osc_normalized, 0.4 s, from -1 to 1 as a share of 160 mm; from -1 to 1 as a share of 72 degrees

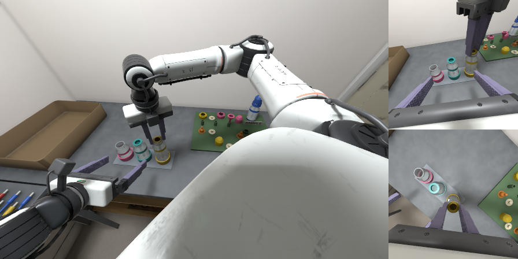R 448 -199 152, 11 -3 -99, -33 -95 -1, 36. L 458 -65 133, 48 -66 -57, -81 -59 0, 128. Base. Head -47 45. Camera 125 -59 528, 48 -51 -71, -73 -68 0

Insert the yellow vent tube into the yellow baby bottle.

[0.000, 0.000, -0.006, -0.001, -0.002, 0.000, 0.20, 0.000, 0.000, 0.000, 0.000, 0.000, 0.000, -1.00, 0.000, 0.000, 0.000, 0.000, 0.000]
